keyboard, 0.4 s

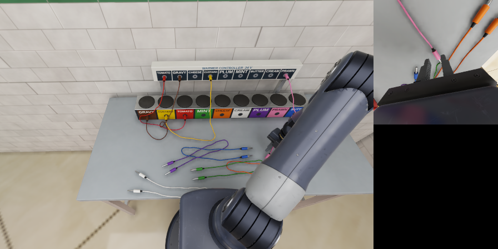R 409 743 357, -12 99 -9, 57 0 -82, 28. Base. Head 0 55. Camera 1572, 0 82 57, 100 0 0

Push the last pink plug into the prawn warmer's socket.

> f31
